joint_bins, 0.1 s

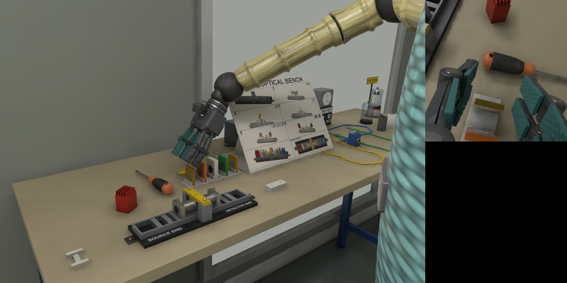R joints 133 74 20 104 137 36 -69, 679 -464 94, 30 55 -78, 88 -48 0, 54. Torso joints 776. Camera 213 299 433, 43 -85 -32, -89 -45 0

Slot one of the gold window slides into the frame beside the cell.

125 128 129 128 129 128 126 122 128
